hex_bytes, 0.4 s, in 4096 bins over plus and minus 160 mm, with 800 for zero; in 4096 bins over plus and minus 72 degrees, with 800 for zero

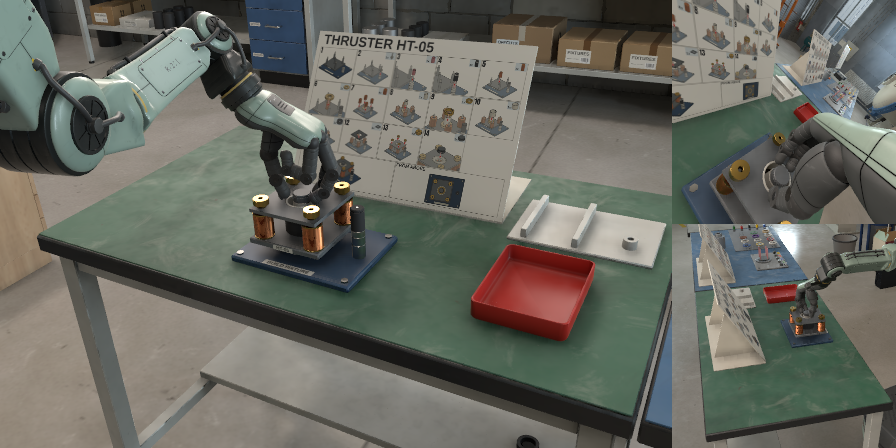R -80 456 970, -1 100 -1, 98 1 -18, 32, tips 19 31 148, 31 82 150, 8 82 150, -13 49 73. Base. Camera 565, -2 47 88, 100 5 0

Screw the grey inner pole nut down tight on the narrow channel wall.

7EE8038007FD805485B5C80080080080080E8018008008008007EF838800800800
